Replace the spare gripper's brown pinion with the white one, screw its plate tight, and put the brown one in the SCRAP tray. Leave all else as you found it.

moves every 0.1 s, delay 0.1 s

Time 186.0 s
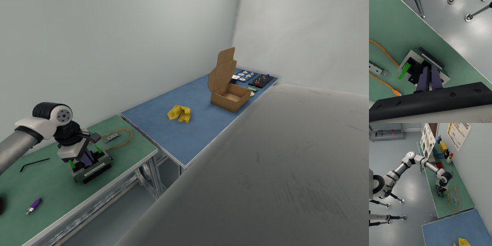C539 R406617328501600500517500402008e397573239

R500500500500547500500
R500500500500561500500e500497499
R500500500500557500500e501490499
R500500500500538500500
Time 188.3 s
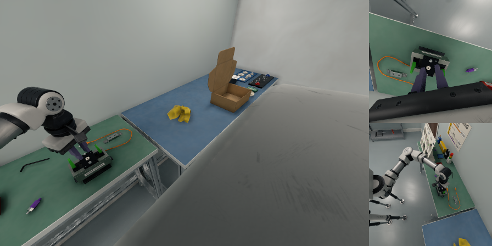C539 R406602327492599508482507402023e399561234

R505482493507481502540
R507483492507482502540
R508484491507482502540
R508485490507482501540
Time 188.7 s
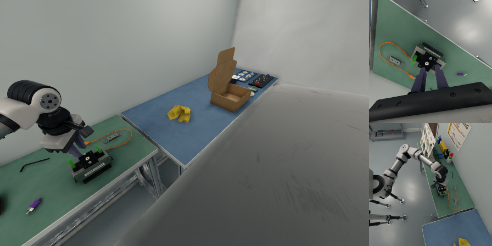C539 R408596325487598514505515401030e400557229

R508485490508481500540
R508485490508481500540
R508484490508482500540
R508484490508483500540
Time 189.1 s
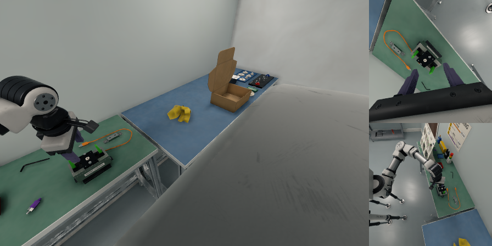C539 R412590321481596521530526408065e402554223

R508485490509483499531
R508486491509484499500
R506489493506488499500
R503495497503494500500
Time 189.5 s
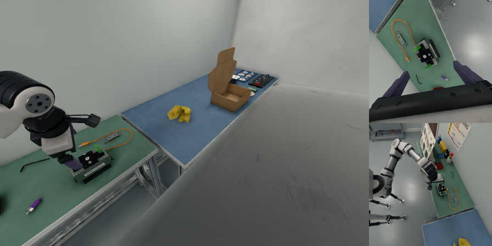C539 R415583317475593528552537423110e405550216

hold
hold
R500500500
hold
